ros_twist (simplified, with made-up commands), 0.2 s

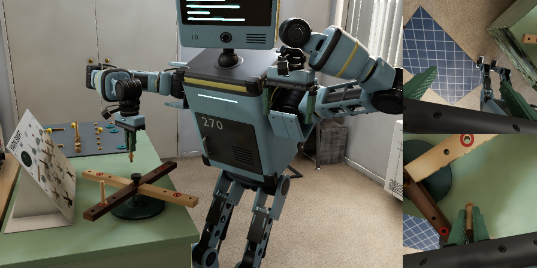R 372 -211 156, 1 0 -100, -7 -100 0, 11. L 320 351 369, 0 -1 -100, 0 -100 1, 110. Base. Camera 1241 805 643, -74 -59 -31, -63 78 1

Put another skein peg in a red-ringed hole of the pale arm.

right_twist: {linear: {x: 0.048, y: 0.225, z: 0.020}, angular: {x: -0.02, y: 0.02, z: 0.06}}
right_gripper: {position: 0.000}
left_twist: {linear: {x: 0.000, y: 0.000, z: 0.000}, angular: {x: 0.00, y: 0.00, z: 0.00}}
left_gripper: {position: 0.110}
cmd_vel: {linear: {x: 0.000, y: 0.000}, angular: {z: 0.00}}
